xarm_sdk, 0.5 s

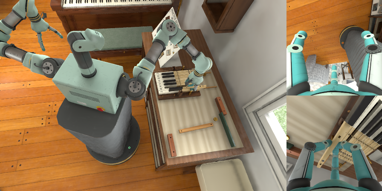R 319 -535 143, -5 -1 -100, 92 40 -5, 6, tips 0 -15 145, 5 7 142, -5 7 142. L 289 454 300, 0 0 -100, 64 -77 0, 142, tips 0 82 147, 71 -41 147, -71 -41 147. Base. Camera -339 -325 1082, 47 8 -88, 27 -96 5
right.set_servo_cartesian([319.1, -535.1, 142.7, -177.3, -0.7, 113.6])
right.set_gripper_position(36)
right.move_thumb(0.0, -14.8, 145.1)
right.move_index(5.4, 7.4, 141.9)
right.move_middle(-5.1, 7.5, 142.0)
left.set_servo_cartesian([289.2, 453.9, 299.9, 180.0, 0.3, 40.1])
left.set_gripper_position(850)
left.move_thumb(0.0, 82.0, 146.6)
left.move_index(71.1, -41.0, 146.5)
left.move_middle(-71.1, -41.0, 146.5)
base.move(0.0, 0.0, 0.0)

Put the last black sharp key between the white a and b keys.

right.set_servo_cartesian([380.7, -507.8, 94.2, -176.7, -1.1, 113.2])
right.set_gripper_position(87)
right.move_thumb(0.0, 9.0, 131.0)
right.move_index(-16.3, -8.9, 122.8)
right.move_middle(16.5, -8.8, 123.0)
left.set_servo_cartesian([289.4, 454.3, 299.8, 180.0, 0.2, 40.1])
